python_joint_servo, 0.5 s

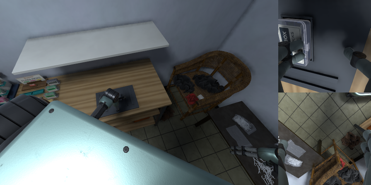R joints -36 92 110 78 -56 -65, 344 -478 194, 0 0 -100, 0 100 0, 126, tips 0 -75 146, 12 74 147, -12 74 147. L joints -13 14 100 4 -77 44, 386 346 41, 19 16 -97, -74 -63 -25, 67, tips 0 42 141, 12 -43 141, -12 -43 141. Torso joints 852. Base. Head 24 58. Camera 111 25 819, 48 22 -85, 41 -91 0
right.servo_j([-0.636, 1.609, 1.927, 1.354, -0.969, -1.135])
right.gripper.move(0.126)
right.move_thumb(0.000, -0.075, 0.146)
right.move_index(0.012, 0.074, 0.147)
right.move_middle(-0.012, 0.074, 0.147)
left.servo_j([-0.228, 0.252, 1.753, 0.073, -1.336, 0.772])
left.gripper.move(0.067)
left.move_thumb(0.000, 0.042, 0.141)
left.move_index(0.012, -0.043, 0.141)
left.move_middle(-0.012, -0.043, 0.141)
torso.move(0.852)
base.move(0.000, 0.000, 0.000)
head.move(0.419, 1.012)

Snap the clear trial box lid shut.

right.servo_j([-0.609, 1.571, 1.927, 1.334, -1.007, -1.146])
left.servo_j([-0.372, 0.332, 1.974, 0.136, -1.346, 0.845])
left.gripper.move(0.110)
left.move_thumb(0.000, 0.066, 0.145)
left.move_index(0.012, -0.067, 0.147)
left.move_middle(-0.012, -0.068, 0.147)
